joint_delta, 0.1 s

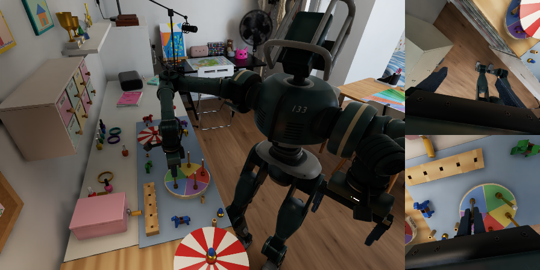R joints 100 53 -107 110 -87 80 -95, 433 -235 115, 0 0 -100, -50 -87 0, 7. L joints -16 120 30 122 -60 84 -137, 344 303 268, 0 0 -100, 0 -100 0, 110. Torso joints 418. Base. Camera 795 296 744, -57 -58 -58, -71 70 -1

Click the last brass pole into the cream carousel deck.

R489499496499489489502493 B500500500
